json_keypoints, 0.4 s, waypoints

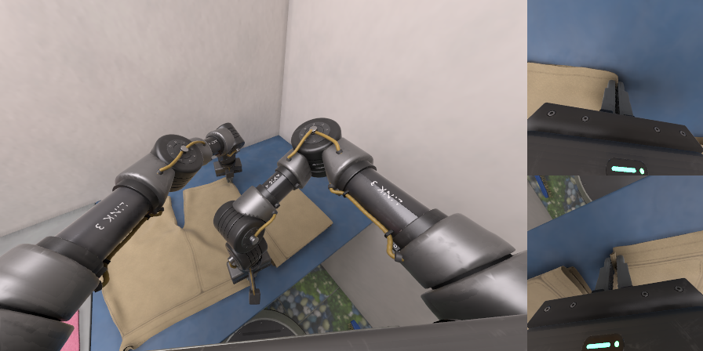R 293 21 15, 0 0 -100, -37 93 0, 9. L 703 112 17, 17 7 -98, 24 -97 -3, 3. Base. Camera 129 -6 621, 70 -5 -72, -7 -100 0
{"right": {"points": [293.6, 21.0, 135.1, 298.4, 8.0, 15.1, 287.9, 34.5, 15.1]}, "left": {"points": [682.9, 102.8, 134.5, 706.1, 100.7, 16.2, 700.6, 122.9, 16.9]}, "base": [0.0, 0.0, 0.000]}

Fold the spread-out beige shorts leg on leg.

{"right": {"points": [293.9, 21.1, 134.1, 297.1, 11.9, 14.1, 289.8, 30.5, 14.2]}, "left": {"points": [683.4, 103.5, 134.3, 706.0, 102.2, 16.0, 701.1, 121.7, 16.6]}}
